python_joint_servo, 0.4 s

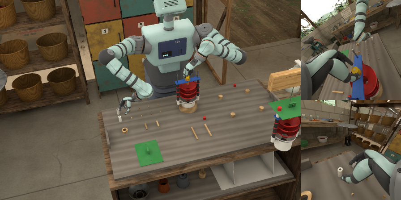R joints 104 67 -122 116 -134 122 5, 378 -398 78, 29 -51 -81, -87 -50 0, 23, tips 12 15 104, 13 63 105, 5 37 62. L joints 75 38 -34 110 119 -101 57, 406 -4 260, -22 -13 -97, -50 87 -1, 19, tips 13 -17 104, 13 -62 106, 5 -37 62. Torso joints 269. Base. Camera 1873 -493 1306, -78 14 -62, 24 97 -8
right.servo_j([1.807, 1.178, -2.135, 2.028, -2.347, 2.125, 0.081])
right.gripper.move(0.023)
right.move_thumb(0.012, 0.015, 0.104)
right.move_index(0.013, 0.063, 0.105)
right.move_middle(0.005, 0.037, 0.062)
left.servo_j([1.307, 0.670, -0.596, 1.928, 2.069, -1.767, 0.997])
left.gripper.move(0.019)
left.move_thumb(0.013, -0.017, 0.104)
left.move_index(0.013, -0.062, 0.106)
left.move_middle(0.005, -0.037, 0.062)
torso.move(0.269)
base.move(0.000, 0.000, 0.000)

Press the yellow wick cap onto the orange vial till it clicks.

left.servo_j([1.328, 0.675, -0.595, 1.918, 2.087, -1.770, 1.002])
left.move_middle(0.005, -0.036, 0.062)
